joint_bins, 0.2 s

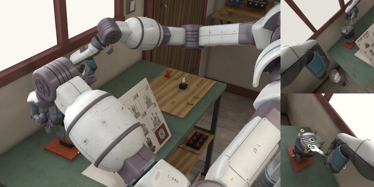R joints 79 29 -61 89 46 -72 27, 831 -39 272, 6 -6 -100, 91 42 3, 0, tips 25 44 133, 27 70 135, 9 54 87. L joints 57 64 -19 98 80 -83 -11, 678 474 401, 0 0 -100, -87 50 0, 0, tips 29 -55 100, 26 -61 154, 8 -55 93. Torso joints 540. Base. Camera 178 1207 1038, 25 -82 -51, -95 -31 3

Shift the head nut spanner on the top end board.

128 128 128 129 128 128 129 0 128 128 128 128 128 128 128 128 128 128 128 128 128 128 128 128 0 128 128 128 128 128 128 128 128 128 128 128 128 128
